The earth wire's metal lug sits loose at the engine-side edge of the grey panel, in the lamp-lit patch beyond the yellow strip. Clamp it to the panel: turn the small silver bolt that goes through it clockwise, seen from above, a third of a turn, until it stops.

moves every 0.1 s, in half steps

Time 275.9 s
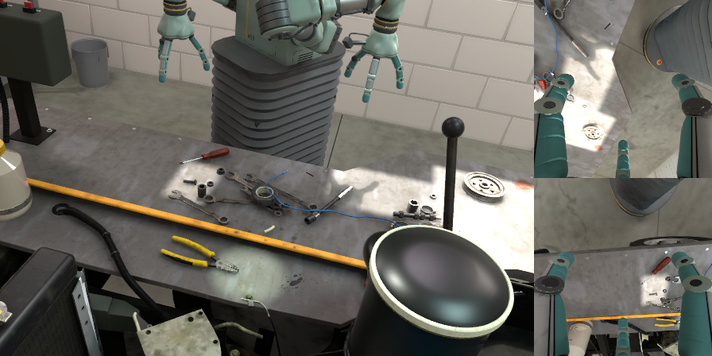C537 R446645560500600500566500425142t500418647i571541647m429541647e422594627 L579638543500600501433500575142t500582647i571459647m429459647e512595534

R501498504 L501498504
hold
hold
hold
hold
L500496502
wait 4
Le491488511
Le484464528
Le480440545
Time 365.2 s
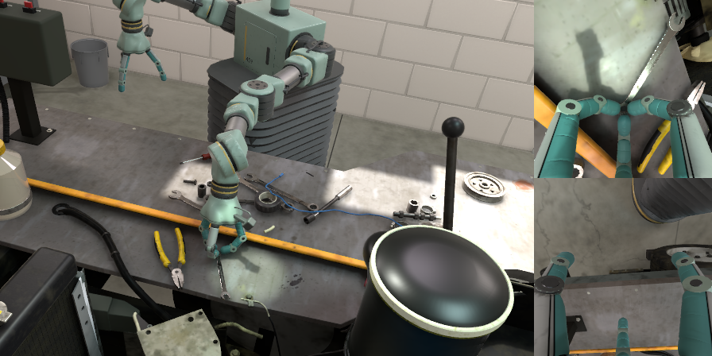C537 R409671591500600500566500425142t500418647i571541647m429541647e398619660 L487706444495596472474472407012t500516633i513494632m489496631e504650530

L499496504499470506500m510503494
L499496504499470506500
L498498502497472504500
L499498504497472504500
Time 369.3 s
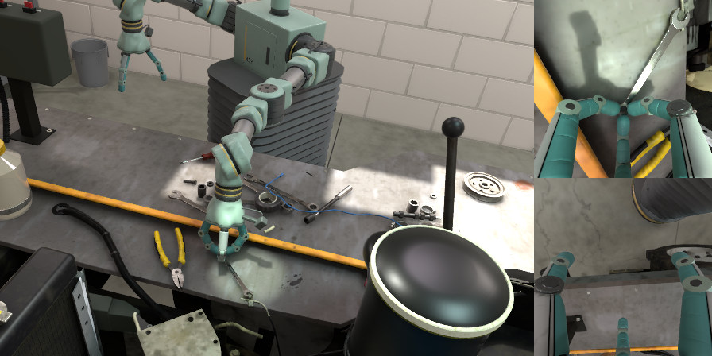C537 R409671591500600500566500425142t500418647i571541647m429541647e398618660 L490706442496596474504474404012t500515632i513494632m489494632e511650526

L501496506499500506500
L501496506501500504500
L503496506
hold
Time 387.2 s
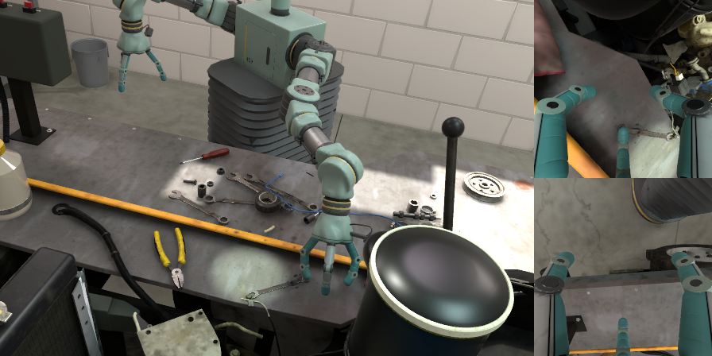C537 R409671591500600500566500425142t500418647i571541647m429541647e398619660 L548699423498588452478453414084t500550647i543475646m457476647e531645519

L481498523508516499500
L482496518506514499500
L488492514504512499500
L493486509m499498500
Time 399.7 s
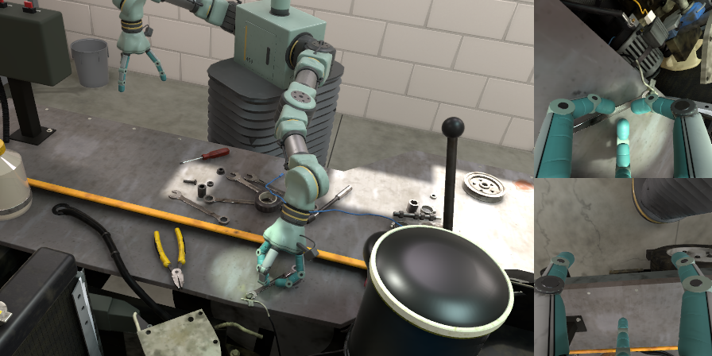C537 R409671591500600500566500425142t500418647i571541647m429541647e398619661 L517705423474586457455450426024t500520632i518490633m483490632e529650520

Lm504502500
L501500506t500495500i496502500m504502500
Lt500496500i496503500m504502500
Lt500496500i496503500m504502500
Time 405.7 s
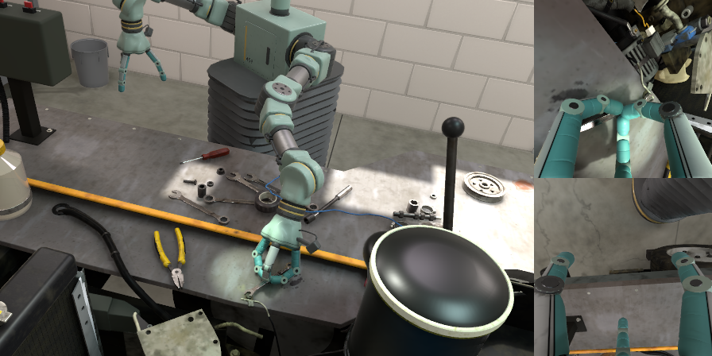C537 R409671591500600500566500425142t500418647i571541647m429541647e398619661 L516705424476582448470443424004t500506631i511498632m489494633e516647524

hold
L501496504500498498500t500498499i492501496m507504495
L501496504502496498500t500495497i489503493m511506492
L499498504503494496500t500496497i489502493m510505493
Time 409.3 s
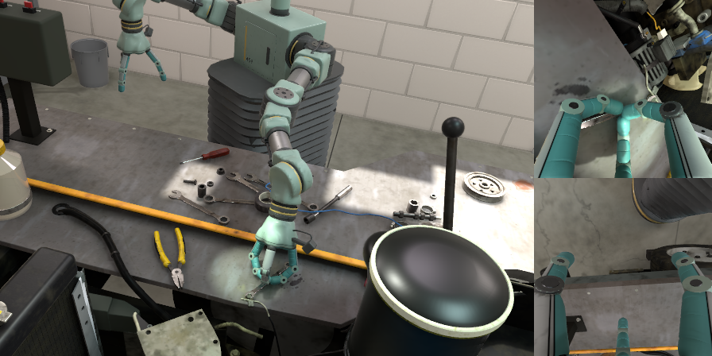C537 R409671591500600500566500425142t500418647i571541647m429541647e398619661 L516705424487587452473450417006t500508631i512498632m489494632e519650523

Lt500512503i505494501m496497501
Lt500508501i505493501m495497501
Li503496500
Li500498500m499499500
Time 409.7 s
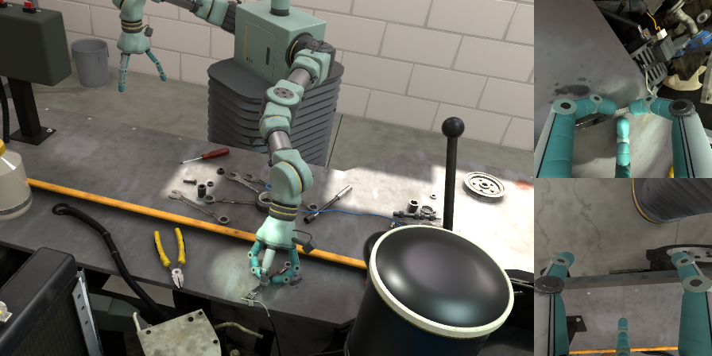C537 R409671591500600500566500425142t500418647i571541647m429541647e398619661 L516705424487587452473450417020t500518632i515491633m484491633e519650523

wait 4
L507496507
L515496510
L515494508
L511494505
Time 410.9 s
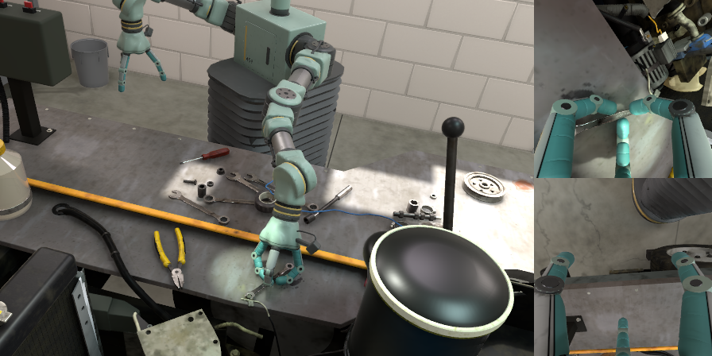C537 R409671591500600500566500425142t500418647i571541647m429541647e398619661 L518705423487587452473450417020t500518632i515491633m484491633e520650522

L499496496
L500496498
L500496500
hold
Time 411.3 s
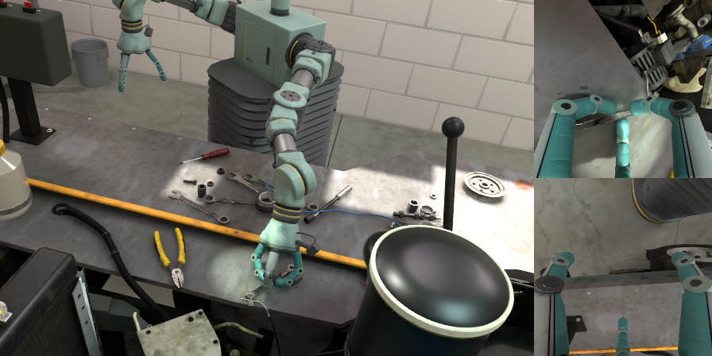C537 R409671591500600500566500425142t500418647i571541647m429541647e398619661 L518705422487587452473450417020t500518632i515491633m484490633e524651521

hold
Lm500501500
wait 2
L499490506t500508500i508496500m492496500
L497484508t500515502i515492503m483491503
L497474510t500518508i521488513m475486513
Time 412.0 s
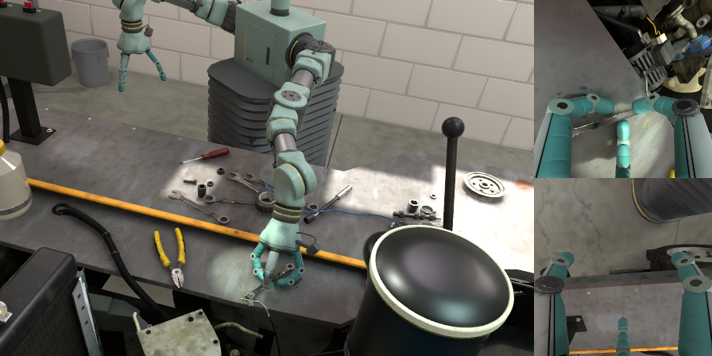C537 R409671591500600500566500425142t500418647i571541647m429541647e398619661 L518705422487587452473450417034t500525633i521488633m478488633e524650521

L500464512t500525514i519489512m480488512
L504460514497498494500i514492508m486491509
L506464513494494489500i511493504m486490506
L506464513491490481500t500505502i506497502m493495503
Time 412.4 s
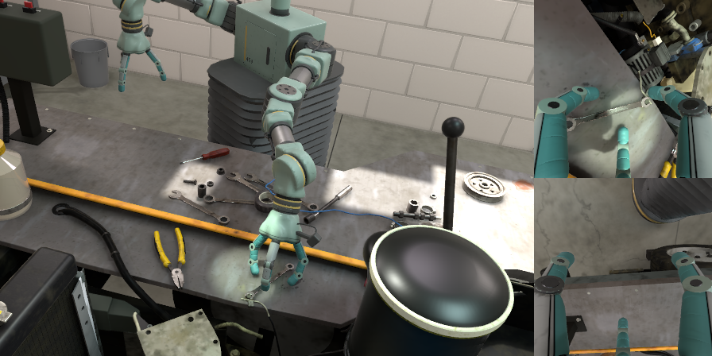C537 R409671591500600500566500425142t500418647i571541647m429541647e398619661 L518699423489586451473450418081t500549647i541476646m457475646e519647523

L508466515489488475500t500502500i503498501m498499501
L508468517486488472500t500501499m503502499
L512472517486488470500
L513474519484486468500
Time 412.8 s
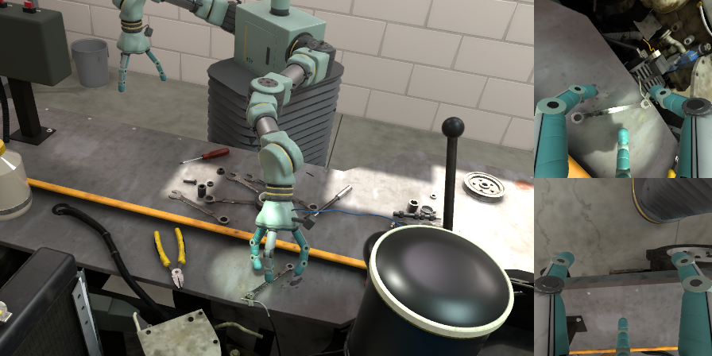C537 R409671591500600500566500425142t500418647i571541647m429541647e398619661 L520695425505583445471448419086t500551647i544475647m455474647e508646527

L513476519486486468500
L513478519486486470500
L515478518486486470500
L517482520486486470500
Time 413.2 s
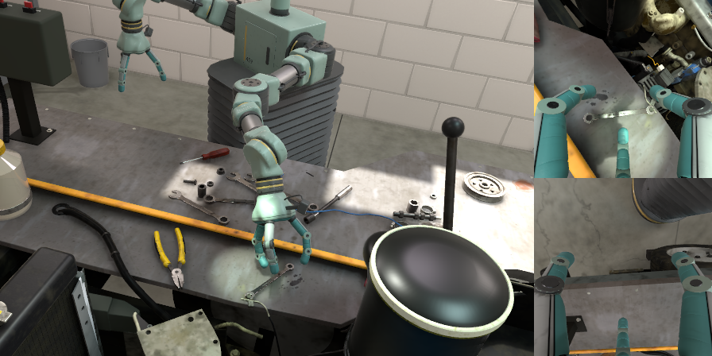C537 R409671591500600500566500425142t500418647i571541647m429541647e398619661 L522692427522577440468448421086t500551647i544474647m456475647e499650533

L517484522484486470500
L517486524486488470500
L517490524486488470500
L517496524486486470500
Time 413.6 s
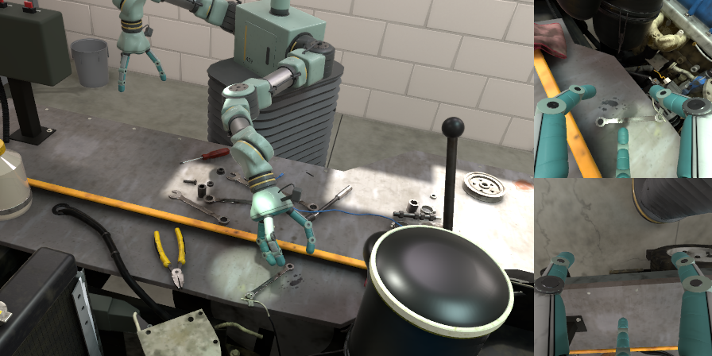C537 R409671591500600500566500425142t500418647i571541647m429541647e398619661 L526689430541565436464447423086t500551647i544474647m456475647e493657537

L513502522486486472500
L512512517489490479500
L511518509
L512520502497500494500
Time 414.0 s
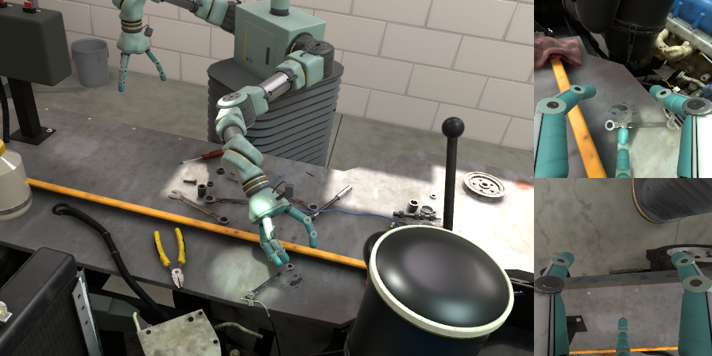C537 R409671591500600500566500425142t500418647i571541647m429541647e398619661 L528690432552555435462447424086t500551647i544474647m456475647e491666541

L510514499
L508508499
hold
hold
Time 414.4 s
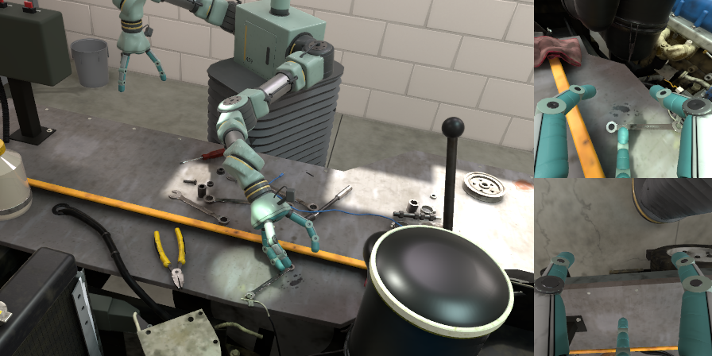C537 R409671591500600500566500425142t500418647i571541647m429541647e398619661 L529693432553554435461447425085t500551647i544474647m457475646e491668540

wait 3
L502498502m499499500
hold
hold
L502498502m498498501
L502500502
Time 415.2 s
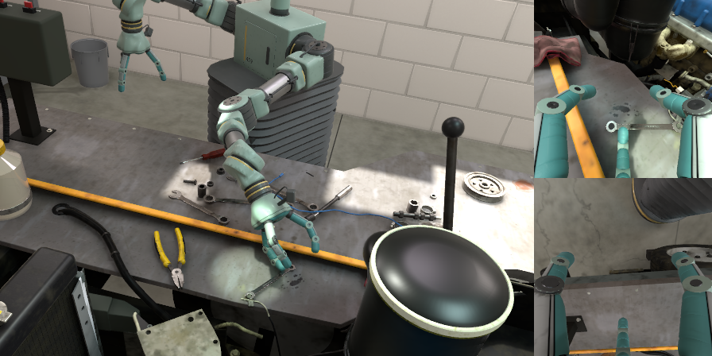C537 R409671591500600500566500425142t500418647i571541647m429541647e398619661 L530693432553554435461447425084t500551647i544474647m457476646e492668540

hold
L504502501m497498500
L508504497500502500500m496497500
L513504492500504500500
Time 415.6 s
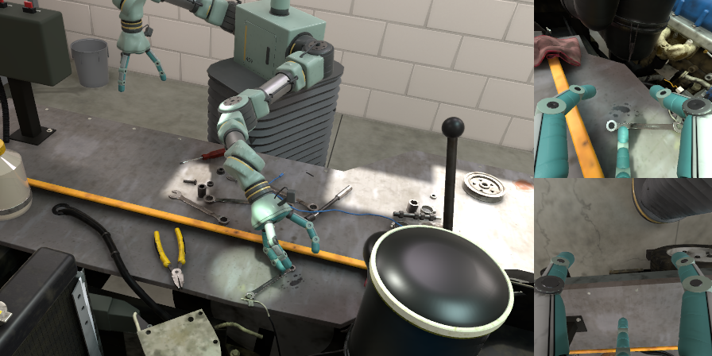C537 R409671591500600500566500425142t500418647i571541647m429541647e398619661 L530693432553554434461447425084t500551647i544474647m459476647e492668540

L517504488500506500500m495496500
L518504483498508500500m494496500
L521506479496512499500
L521508477496516499500m493495501e511498490
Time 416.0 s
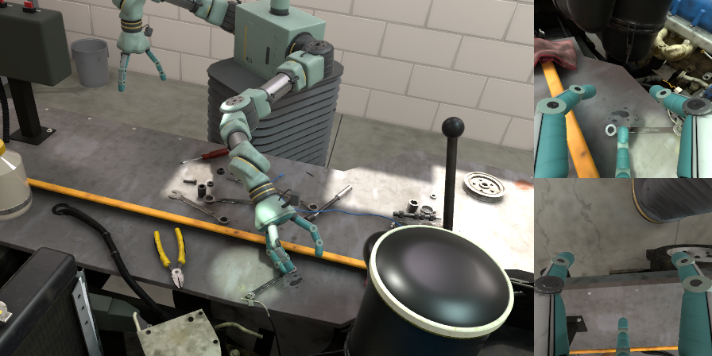C537 R409671592500600500566500425142t500418647i571541647m429541647e398619661 L532693429549554432458447427083t500551647i544474647m460477646e493667539

L523508477496520499500m492495501
L519508477494522499500m491494501
L519510477494524497500m490493501
L517510480494520497500
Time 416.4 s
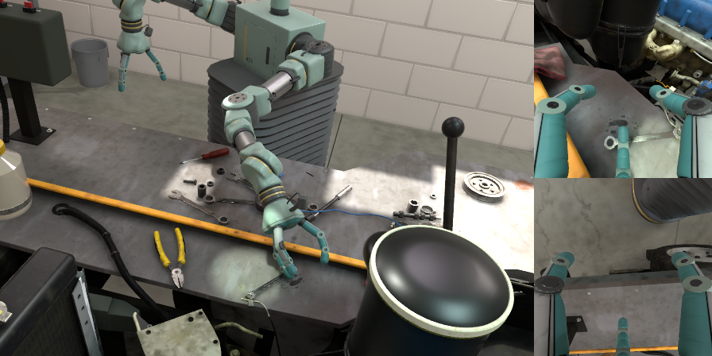C537 R409671592500600500566500425142t500418647i571541647m429541647e398619660 L533693426541553425449445434084t500551647i544474647m458476647e494664538

Lm491493500
hold
hold
hold
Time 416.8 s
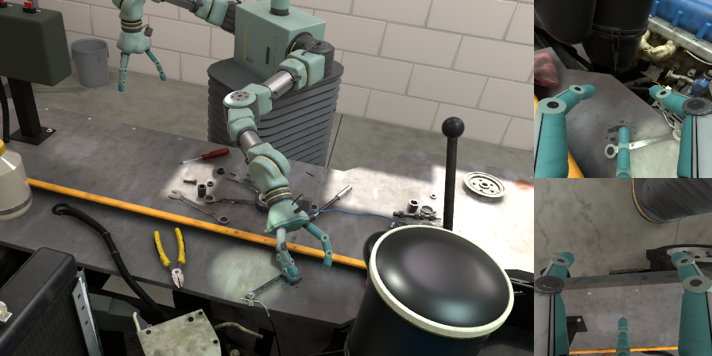C537 R409671592500600500566500425142t500418647i571541647m429541647e398619660 L534693424537552423446444437085t500551647i544474647m456477647e495663537

L506506499m493492499
L504498501
L502492502m493491499
L499486506
L490486519502492498500m496493499
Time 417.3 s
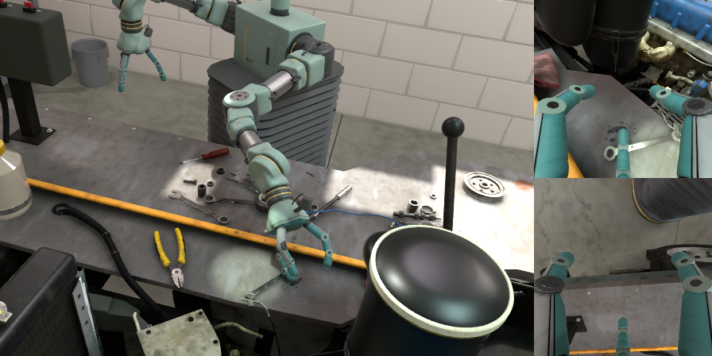C537 R409672591500600500566500425142t500418647i571541647m429541647e398619660 L534692424537552423446444437088t500551647i544474647m453473647e494662537

L482486533508484499500
L473490540508474501500m500498500
L471496540504470501500m504504500
L478506531502476500500m505506501
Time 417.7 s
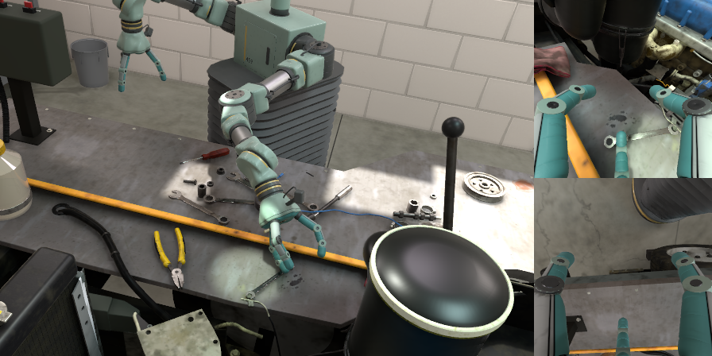C537 R409671591500600500566500425142t500418647i571541647m429541647e398619661 L531691429545555429454447429090t500550647i544474647m451469646e491663540

R502498502 L488514520m505506500
L499516510
L503514506500498500500
L506508501
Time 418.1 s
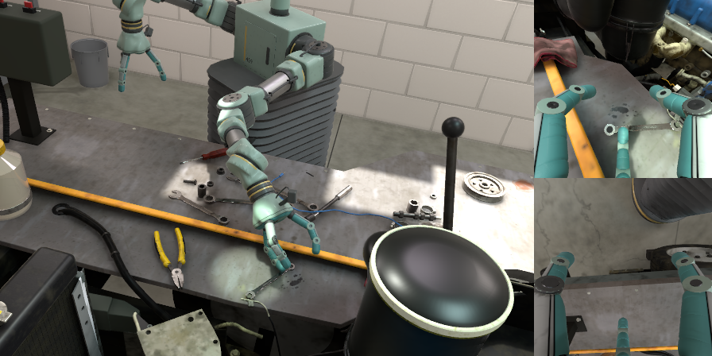C537 R409671591500600500566500425142t500418647i571541647m429541647e398619661 L530693431550555433458447426084t500550647i544474647m458476646e491666541

R500498502 L508504499
L508502497m496497501
hold
Lm495496501
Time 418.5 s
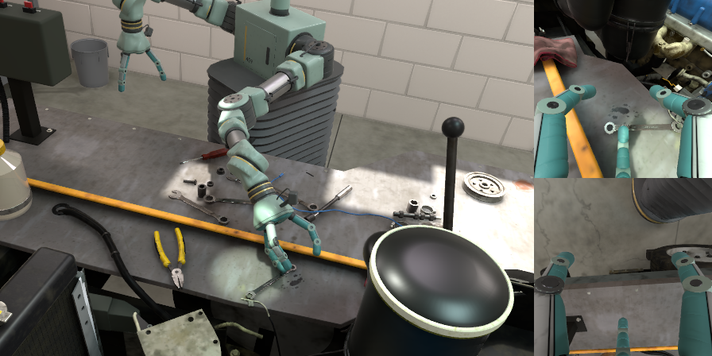C537 R409671591500600500566500425142t500418647i571541647m429541647e398619661 L530694431550555433458447426083t500551647i544474647m460477646e491666540

Lm494495501
Lm493495501
hold
Lm492494501
L502502500m491494501
L500502498
Lm491494500
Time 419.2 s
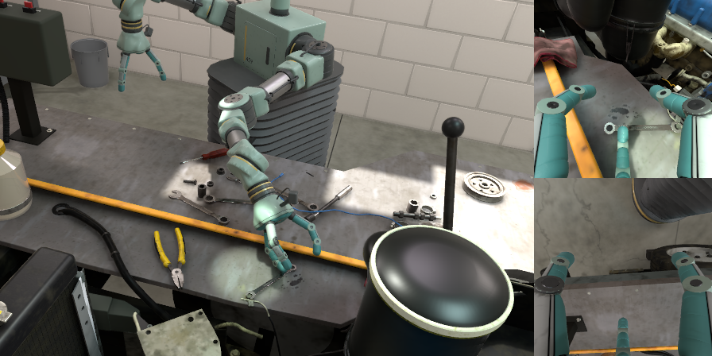C537 R409671591500600500566500425142t500418647i571541647m429541647e398619660 L530693431550555433458447426083t500551647i544474647m459476647e492666540

L500502498m490494500
L500498498m489494500
L500492498
L498488500m488495500
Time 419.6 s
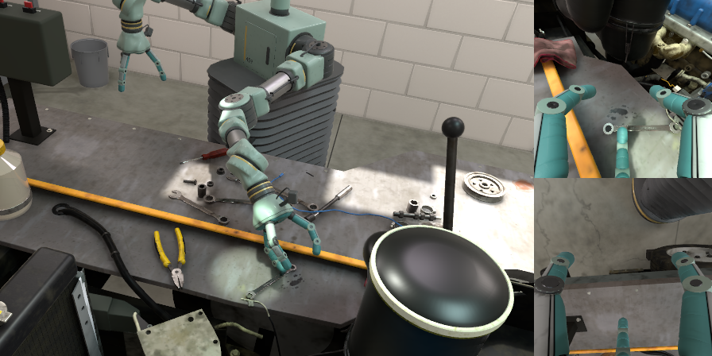C537 R409671591500600500566500425142t500418647i571541647m429541647e398619660 L530693430550555433458447426086t500551647i544474647m456473647e492666539

L497490506500498500500
L494494513504494501500
L494500515506492503500m494498499
L496508515507494505500
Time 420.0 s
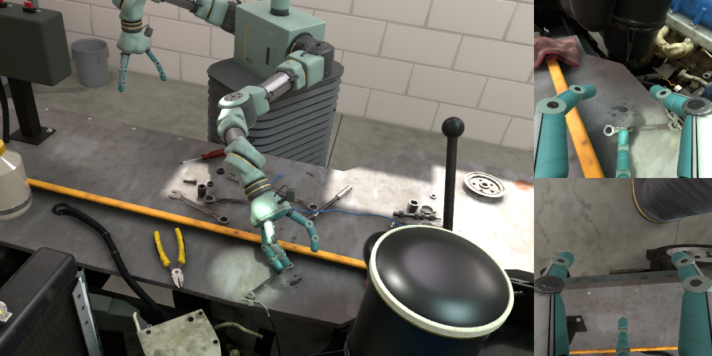C537 R409671591500600500566500425142t500418647i571541647m429541647e398619660 L529692432551557436461449424089t500551647i544474647m452473647e492665540

L503512510m497498499
L505512505m498498500
L506510501502500502500
Lm497496501
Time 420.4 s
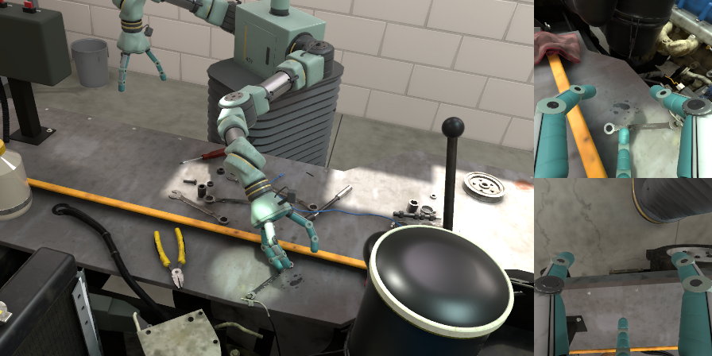C537 R409671591500600500566500425142t500418647i571541647m429541647e398619661 L529693432551558437462449423085t500551647i544474647m456476646e492665539

hold
hold
Lm495494500
hold
Lt500496500i496502500m502499501
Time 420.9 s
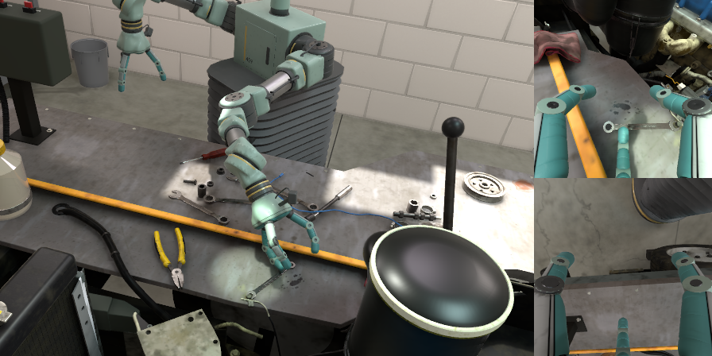C537 R409671591500600500566500425142t500418647i571541647m429541647e398619661 L529694432551559437463449422084t500551647i544474647m457476646e492664539

L502496502t500488494i490506494m510505492
L502490502t500488493i490506493m510506491
L502478502t500489491i490506490m511506488
L501470504t500487490i489506490m511506491
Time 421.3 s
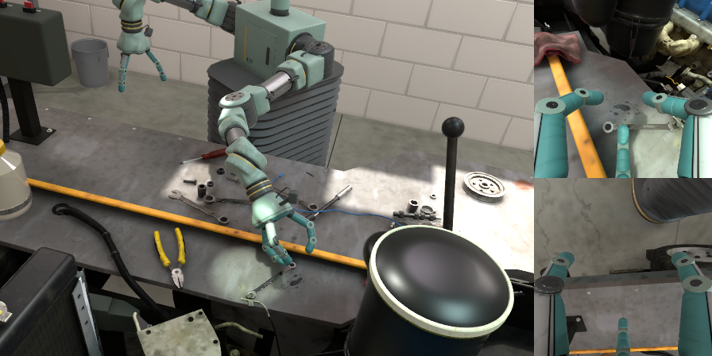C537 R409671591500600500566500425142t500418647i571541647m429541647e398619660 L530693432551559437463449422056t500536638i532482638m470483636e492664539

L496472501503504510500t500490493i490506493m510506495
L489480493509508519500i490506496m509506498
L484488488512510529500t500497499i492505499m507504500
L482498486514510530500t500498500
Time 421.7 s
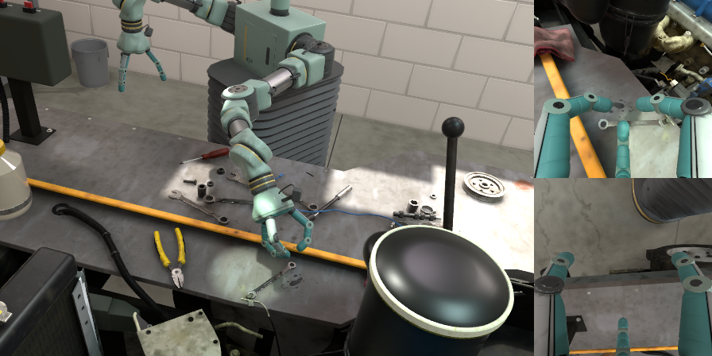C537 R409671591500600500566500425142t500418647i571541647m429541647e398619661 L527690430542567438465449421033t500527633i520488633m480489633e493658537

L482504486514510532500t500497500i495503500m505502500
L480508488514510532500t500495500i496502500
L482508488512512533500t500494500
L482510488512512533500t500495500
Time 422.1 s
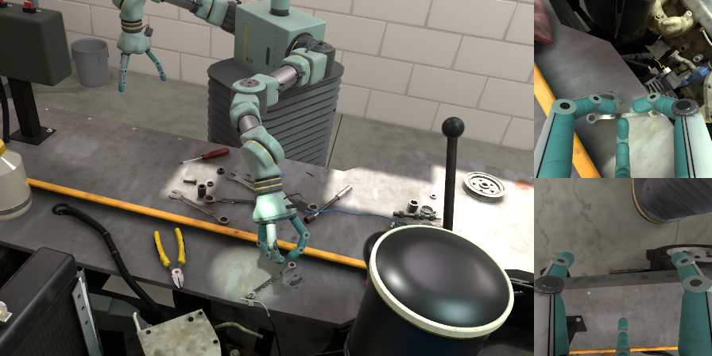C537 R409671591500600500566500425142t500418647i571541647m429541647e398619661 L524692428525578442469450419023t500522633i516491633m484490633e499650533

L482512488512512533500t500500499i499501499m501501499
L485514490514510532500t500499499i497502498m503502498
L487516490514510532500t500498500i500500499m500501500
L487518492514510532500t500498499i498501499m502501499
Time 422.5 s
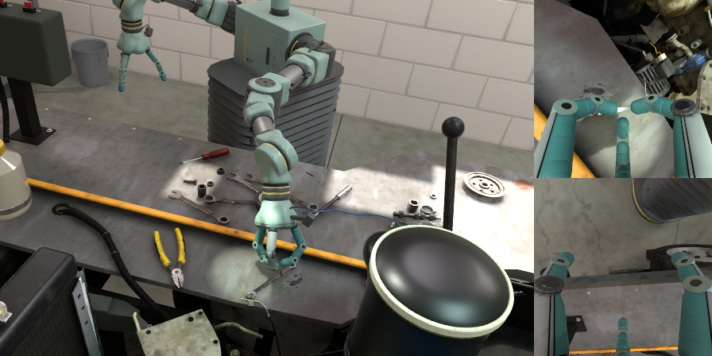C537 R409671591500600500566500425142t500418647i571541647m429541647e398619661 L521695426510584447473451417020t500520632i515492632m486491632e508647528

L489520493514512532500t500498500i501499501m498499501
L491520495512510531500i501499501
L494520497509508525500
L494520499506506515500
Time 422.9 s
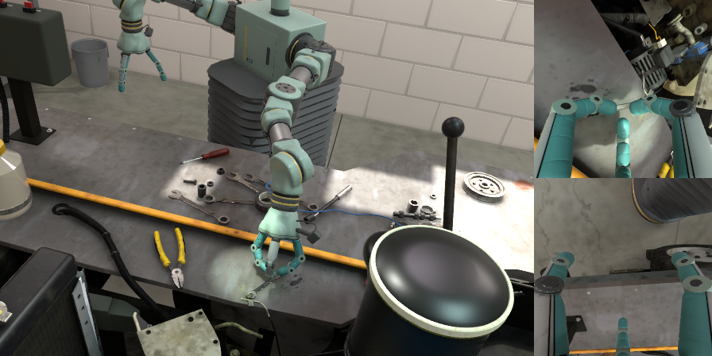C537 R409671591500600500566500425142t500418647i571541647m429541647e398619661 L518700424491588454477453415021t500518632i515491632m484491632e520646522

L494520501
L496516503501502504500
L501510504
hold
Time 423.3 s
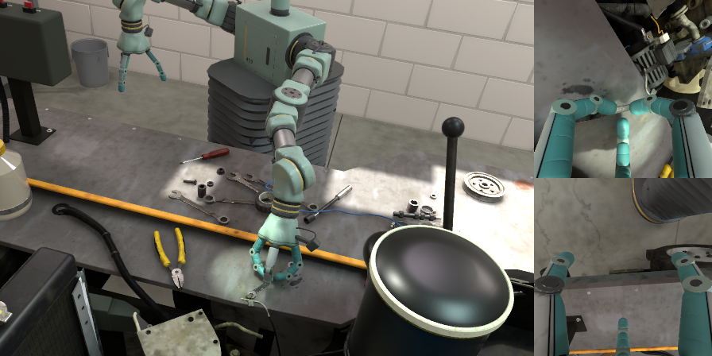C537 R409671591500600500566500425142t500418647i571541647m429541647e398619661 L518703424488588455477453415021t500518632i516491632m484491633e524649521

hold
L501496506
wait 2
L501502506
L501508508
L499512508
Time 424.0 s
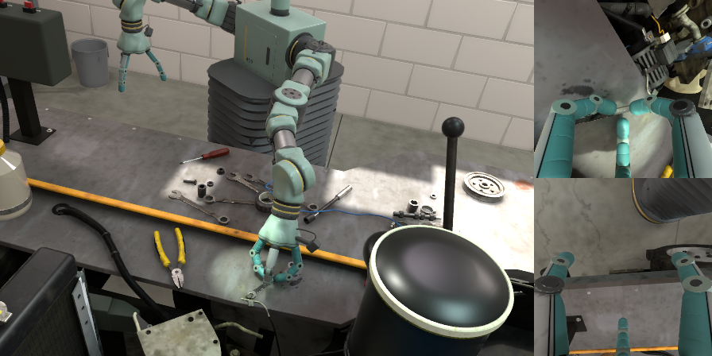C537 R409671591500600500566500425142t500418647i571541647m429541647e398619661 L518704424488588455477453415021t500518632i516491632m484491633e524649521

L499510506
L501506506
L501504506
hold
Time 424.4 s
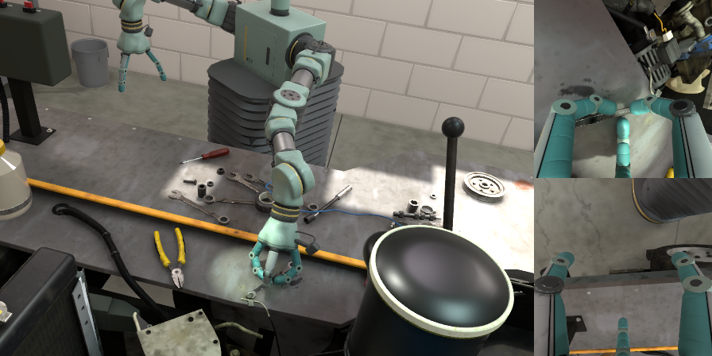C537 R409671591500600500566500425142t500418647i571541647m429541647e398619661 L517706424488588455477453415021t500518632i516491632m484491632e523650521

hold
hold
Lt500495501i496502501m504501501
hold
Lt500495500m504502500
